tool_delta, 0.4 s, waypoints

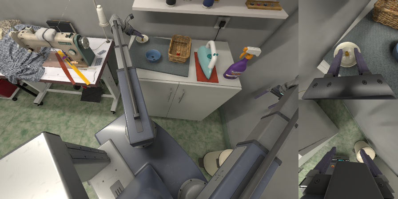R 748 680 339, 0 100 0, 64 0 -77, 80. L -67 597 909, 67 65 36, 48 0 -88, 37. Camera 671, 0 89 47, 100 0 0

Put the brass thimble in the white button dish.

R500500500500500500500 L518520465496521503543
